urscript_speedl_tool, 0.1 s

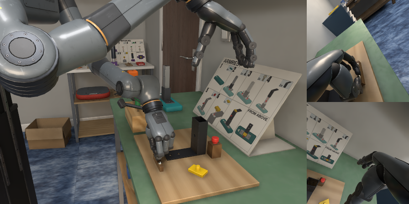R 161 78 538, 0 100 0, 100 0 4, 96, tips 17 -13 122, 29 106 124, 6 107 125, -18 107 121. L 11 371 585, 1 100 -1, -45 1 89, 0, tips 16 -34 108, 25 -54 109, 6 -44 64, -13 -42 57. Camera 400, 0 32 95, 100 1 0

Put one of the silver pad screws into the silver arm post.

speedl(in_tool([0.000, 0.000, 0.000, 0.00, 0.00, 0.00]), a=5) # right
rq_move(0) # right
set_thumb([0.000, 0.000, 0.000]) # right
set_index([0.000, 0.000, 0.000]) # right
set_middle([0.000, 0.000, 0.000]) # right
set_ring([0.000, 0.000, 0.000]) # right
speedl(in_tool([-0.001, 0.001, -0.069, 0.00, 0.00, 0.00]), a=5) # left
rq_move(255) # left
set_thumb([0.000, 0.000, 0.000]) # left
set_index([0.000, 0.000, 0.000]) # left
set_middle([0.000, 0.004, 0.011]) # left
set_ring([0.000, 0.000, 0.000]) # left
